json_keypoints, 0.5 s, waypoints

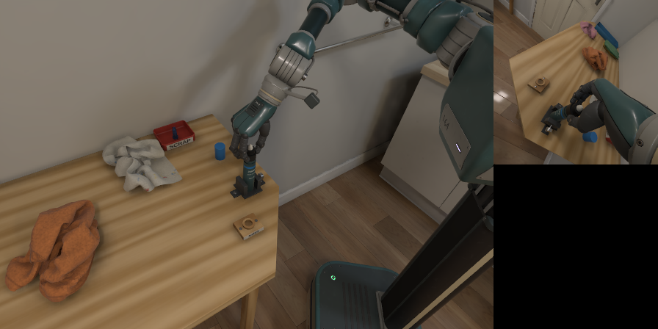R 490 -47 936, 0 0 -100, 71 71 0, 24, tips 14 28 124, 23 65 125, 6 68 125, -10 43 56, -22 42 51. Base. Camera 435 525 1469, 8 -70 -71, -99 -15 4
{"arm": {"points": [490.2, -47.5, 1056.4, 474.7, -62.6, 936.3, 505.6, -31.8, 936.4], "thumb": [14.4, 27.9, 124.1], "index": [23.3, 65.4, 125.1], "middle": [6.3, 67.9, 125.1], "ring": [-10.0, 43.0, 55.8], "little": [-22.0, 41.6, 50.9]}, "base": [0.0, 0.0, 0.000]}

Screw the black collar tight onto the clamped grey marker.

{"arm": {"points": [493.0, -45.5, 1053.5, 477.7, -44.5, 933.6, 506.5, -45.4, 933.4], "thumb": [16.5, 51.2, 115.9], "index": [21.8, 54.2, 121.5], "middle": [6.4, 55.7, 120.1], "ring": [-10.1, 43.3, 55.8], "little": [-21.6, 41.6, 50.9]}}
